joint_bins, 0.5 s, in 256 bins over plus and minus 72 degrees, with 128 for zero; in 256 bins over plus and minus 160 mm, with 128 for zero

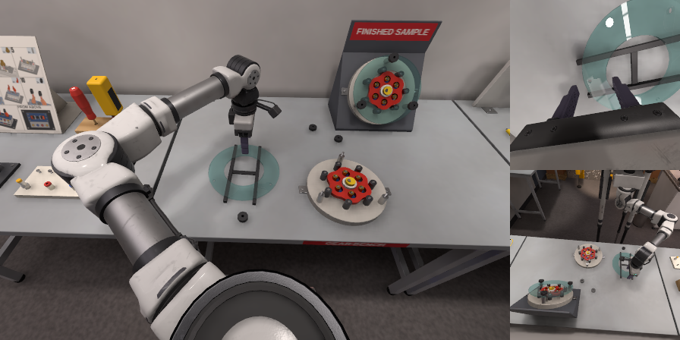R joints -54 93 88 96 86 91 50, 770 54 51, 0 -1 -100, -100 4 0, 62. Torso joints 622. Base. Head 3 50. Camera 247 4 548, 64 3 -77, 5 -100 0

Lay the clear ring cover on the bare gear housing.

128 124 130 129 132 126 128 144 128 128 128 128 128 128
